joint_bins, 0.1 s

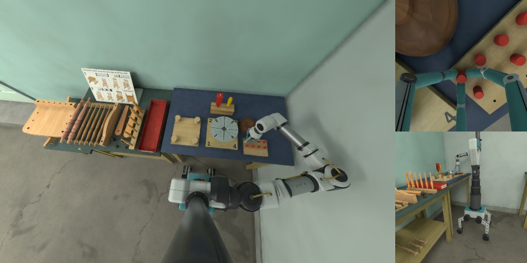R joints 93 78 -102 113 -95 80 20, 410 -349 876, 0 0 -100, -97 -26 0, 15, tips 0 -13 200, 13 8 200, -12 7 200. Torso joints 352. Base. Camera 63 -4 1852, 36 4 -93, 11 -99 -1

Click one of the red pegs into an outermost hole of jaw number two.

128 128 128 128 128 128 128 0 128 132 125 122 124 124 134 125 124 128 128 128 128
